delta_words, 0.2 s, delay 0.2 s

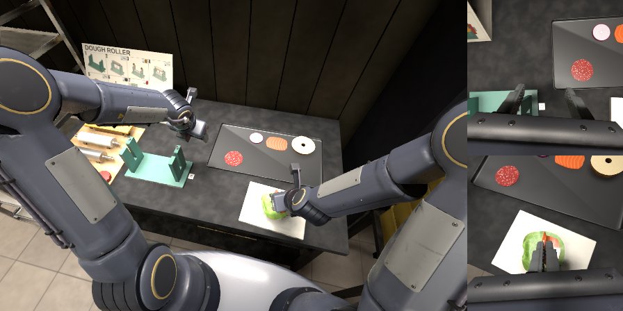R 152 651 317, -11 85 52, 98 0 20, 3. L -131 569 502, 7 91 40, 94 8 -34, 69. Base. Camera 748, 0 81 59, 100 0 0

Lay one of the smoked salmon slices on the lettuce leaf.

R left 32 down 34 near 6 tipaway 0 open 3 L right 0 B500500500
